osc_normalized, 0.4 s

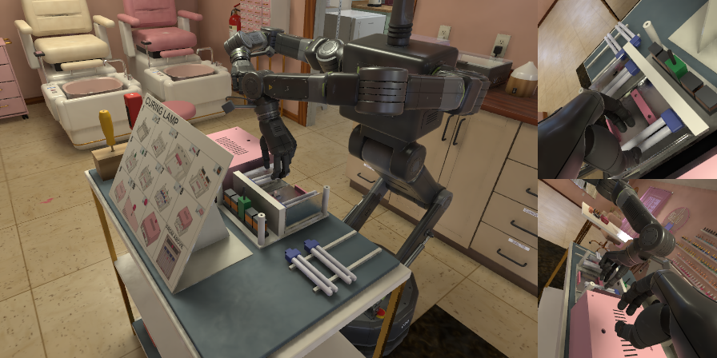R 373 -236 203, 19 38 -91, 41 81 42, 14, tips 15 32 125, 24 61 126, 6 61 125, -10 40 66, -21 40 59. L 459 -26 99, -7 -18 -98, -7 -98 19, 29, tips 15 -25 124, 23 -69 125, 6 -69 125, -10 -40 66, -22 -40 58. Base. Camera 979 609 577, -53 -66 -53, -79 62 2

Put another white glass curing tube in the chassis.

[-0.002, 0.002, 0.001, 0.000, 0.000, 0.000, 0.70, 0.000, 0.000, 0.000, 0.000, 0.000, 0.000, 0.000, 0.000, 0.000, 0.000, 0.000, 0.000, 0.000, 0.000, 0.000, 0.078, 0.415, 0.180, 0.025, -0.061, -0.478, 0.40, 0.000, 0.000, 0.000, 0.000, 0.000, 0.000, 0.000, 0.000, 0.000, 0.000, 0.000, 0.000, 0.000, 0.000, 0.000, 0.000, 0.000, 0.000]
